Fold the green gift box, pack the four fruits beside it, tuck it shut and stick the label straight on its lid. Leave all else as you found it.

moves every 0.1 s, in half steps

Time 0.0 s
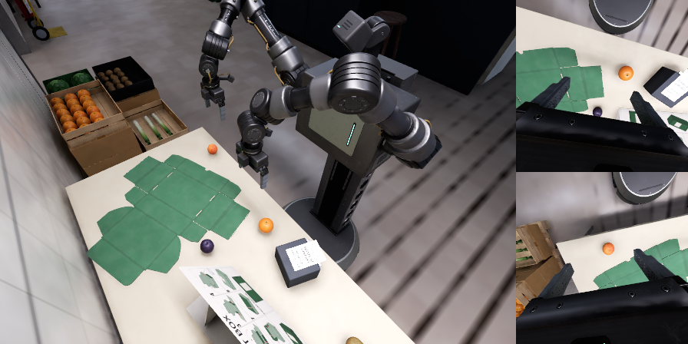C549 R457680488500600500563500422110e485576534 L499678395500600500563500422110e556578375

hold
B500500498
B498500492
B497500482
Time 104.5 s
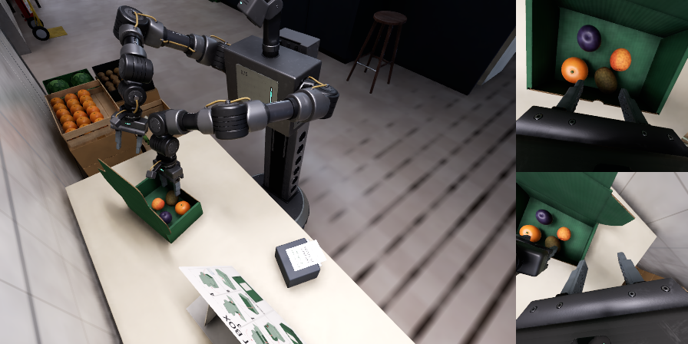C549 R386671420470591471405468497056e391595498 L420707404489598486420500560064e484623402

R531456456507448525500 L589422463500502500497
R533454455507448525500 L603440438497508505500
R535454453507448525500 L596444421492518515500
R535454453505448526500 L576436408485534527500
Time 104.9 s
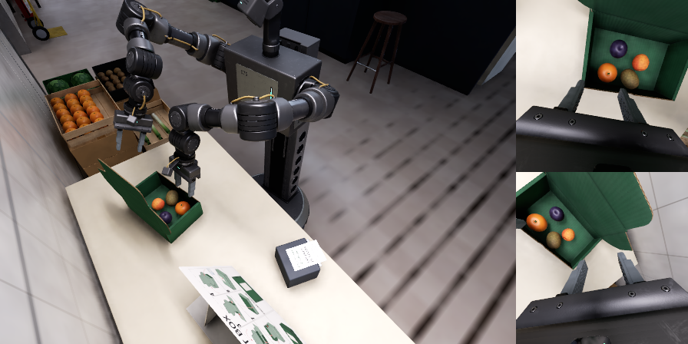C549 R393662411466587464420453462056e398588493 L439694391481597483426497567061e503609386

R533456455505448526500 L558426401479548535500
R529458455505448526500 L546420398476554540500
R523462450507450525500 L543418399476554542500e681498433
R508466433504468515500 L541420401476554542500
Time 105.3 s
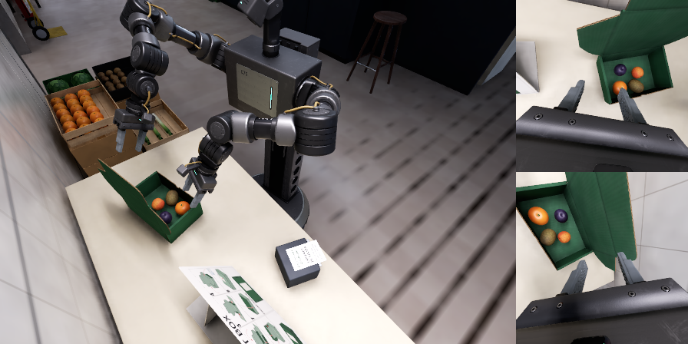C549 R398654401466583455448444436056e404584490 L449677371448583481457493590061e538605369

R496474418502486506500 L535426403476552540500
R482498414 L502464416480544533500
R474522420 L466504431486532525500
R467540443 L441538458492518515500
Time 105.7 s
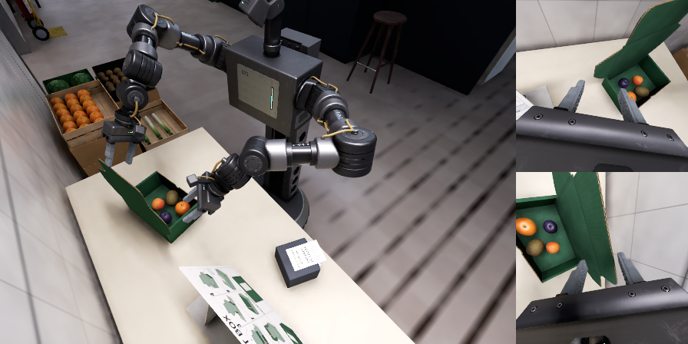C549 R395654384466583455451444434056e412588478 L448672354427568489484499599061e560614363

R471544464 L441544481
R484528488 L462530498
L487510504
hold
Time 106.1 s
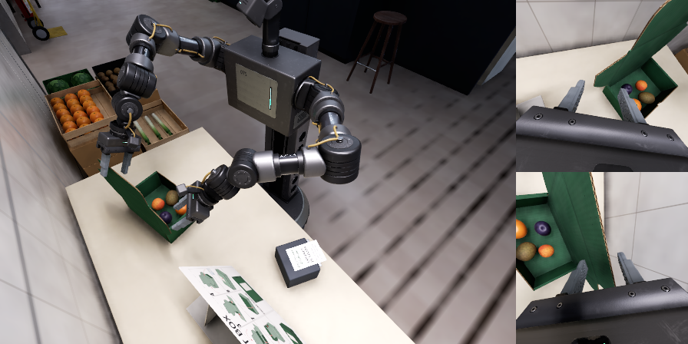C549 R392659381466582454450443434056e412594474 L441677353426567489486500599061e554620361

R504498501
hold
hold
R496502501 L496500501
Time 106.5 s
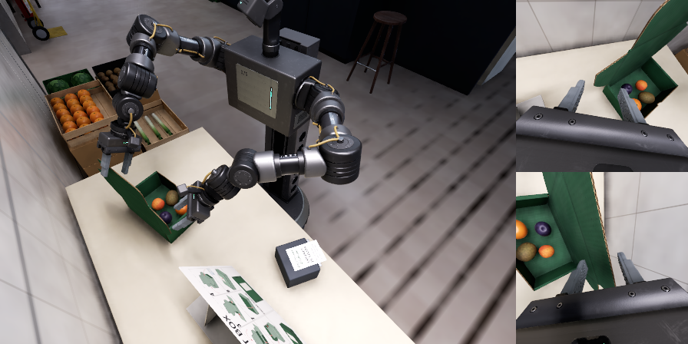C549 R392659381466582454450443434056e412594474 L442677353426567489486500599061e554620361

R498500501
hold
R500500500 L500500500
hold
hold
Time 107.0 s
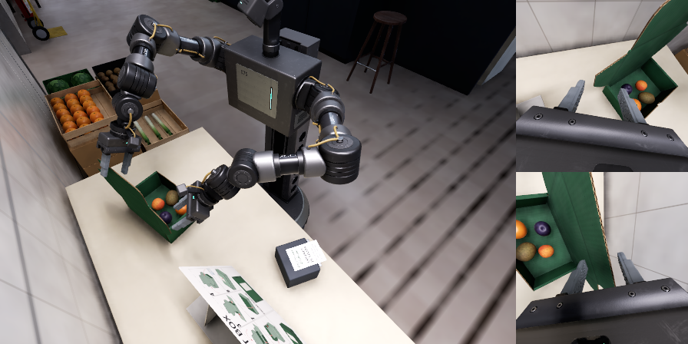C549 R392659381466582454450443434056e412594474 L441677353426567489486500599061e554620361

R511498518500500500460
R522500535500502500460e492478523
R535510551500502500460
R541522557499502502462
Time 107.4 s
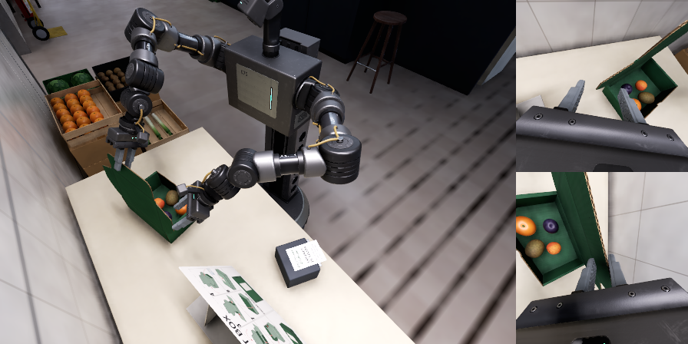C549 R397660388465582454450443435016e410590478 L441677353426567489486500599061e554620361

R530524541488500510500
R514520521476500519500
R507518510460500530500
R509522510450500537500
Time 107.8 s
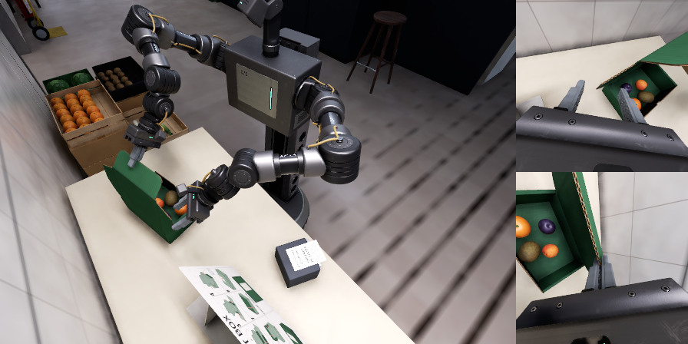C549 R401664394454565440461424449002e406590482 L441677353426567489486500599061e554620361

R507528510447500540500
R503528503451500539500
R500528500458500535500
R499526496466500526500
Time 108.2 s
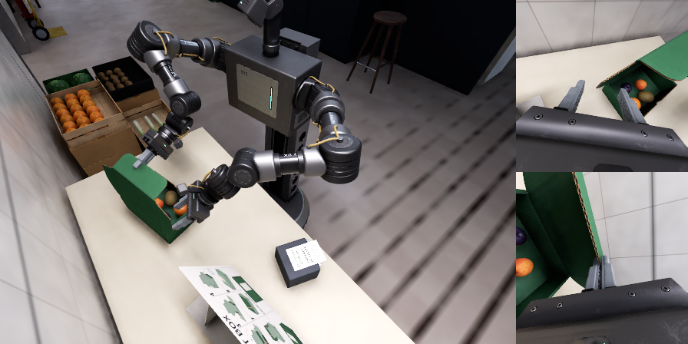C549 R402668395441526423484403479002e411598472 L441677353426567489486500599061e554620361

R501518496481500516500e539542448
Re519516478
R499508498502500499500
hold
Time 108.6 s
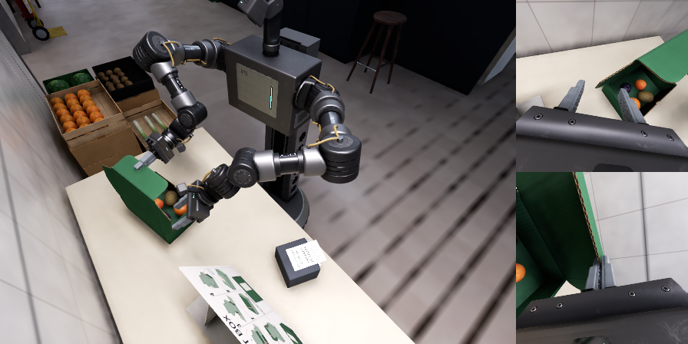C549 R402669395440519422489402485002e417603465 L441677354426567489486500599061e554620361

hold
R498502499509502493538
R499494502515502486540
R503476526525502470540
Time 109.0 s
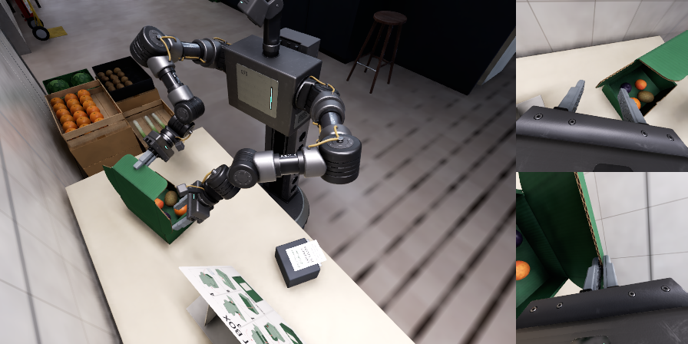C549 R402669395441527424482404479013e414600468 L441677353426567489486500599061e554620361

R504460553527502455540
R482470561518502439539
R452494557504506426500
R426510548496510420500e372542658
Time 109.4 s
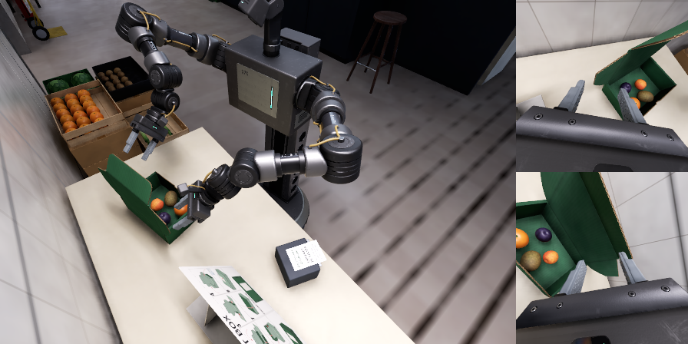C549 R399664405455554429449419471060e395592493 L442677353426567489486500599061e554620361

R419514543494512419500
R422510542494512419500
R427506545493512421500
R429508543493510421500
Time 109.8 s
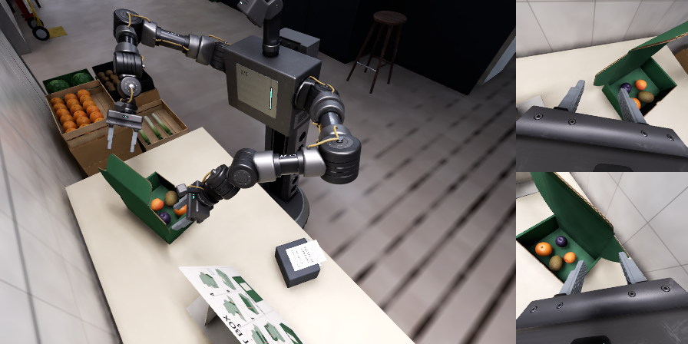C549 R381666415488569429408465481060e377604522 L441677353426567489486500599061e554620361

R428514532494510425500 L498502501
R427530506496508441500 L487510497
R432550473498506463500 L476520494
R447570442500502484500 L466532491e461510502
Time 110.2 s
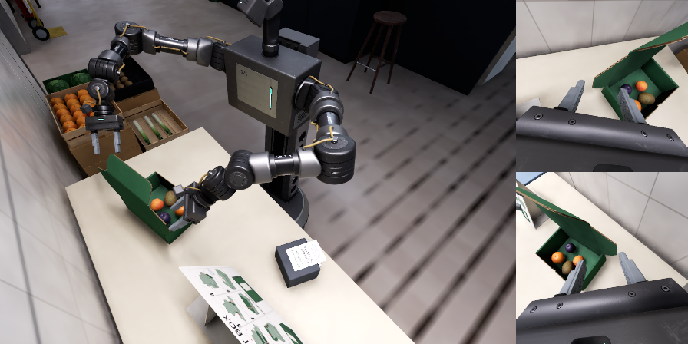C549 R367674415510567427401500487060e371618529 L438680353426567489486500599061e552621361

R465580425 L457540489500502500500
R486572427 L460536490
R499554442e510526439 L469526494
R506528469 L485512498
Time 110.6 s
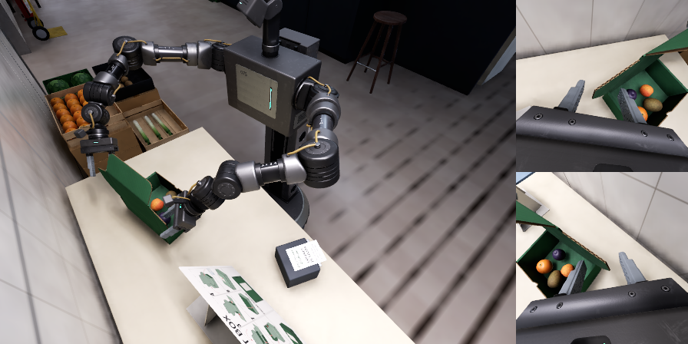C549 R364687401511567427401501486060e372626514 L430687351426567490487500599061e543624362

L496502501
hold
R500498500
hold
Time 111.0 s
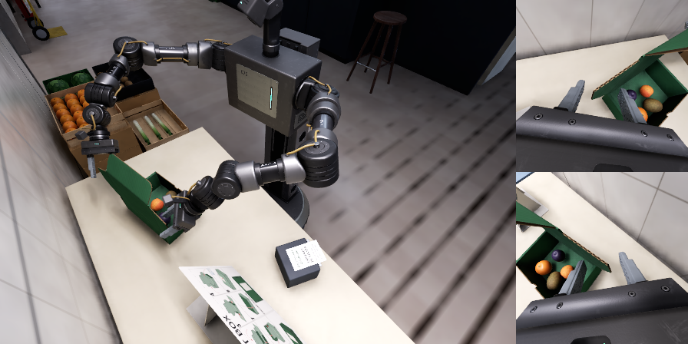C549 R364687401510567427401501487060e373626512 L430687351426567490487500599061e542625362

hold
hold
R502498501 L502498499
R504498501 L504498499
